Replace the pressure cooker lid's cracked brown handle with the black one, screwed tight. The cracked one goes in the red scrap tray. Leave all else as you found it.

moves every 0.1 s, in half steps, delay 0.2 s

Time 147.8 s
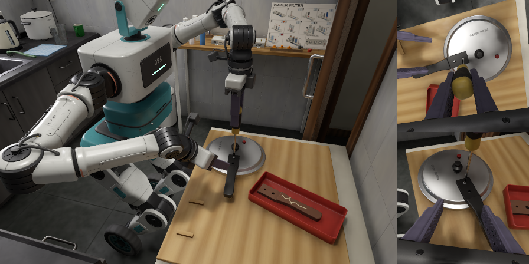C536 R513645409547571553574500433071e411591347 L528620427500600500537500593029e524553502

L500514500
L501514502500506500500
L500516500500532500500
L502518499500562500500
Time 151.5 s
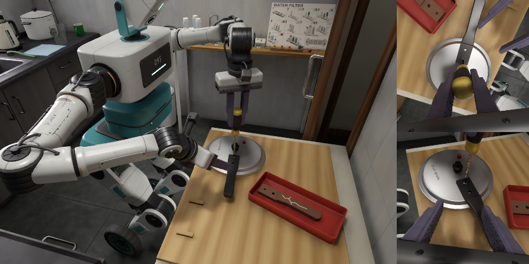C536 R512645409547571552574500433071e411591347 L528622427501600500402501478029e530569501

L502486501
L502480499
L500484500500494500500
L500492500500456500500
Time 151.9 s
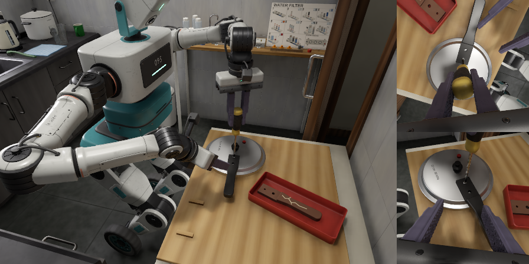C536 R513645409547571553574500433071e411591347 L529620427501600500403500478029e530568501

L500496500500416500500
L500498500500398500500
L500500500500396500500
L500500500498396501500
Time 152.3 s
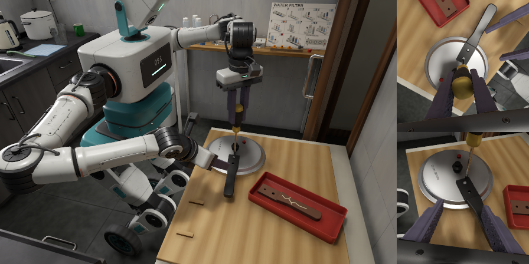C536 R513645409547571553574500433071e411591347 L529618427501600500415501448029e529567500

L500500500498396501500
L501500502500394500500
L500500500500394500500e497484503
L498500501498396501500
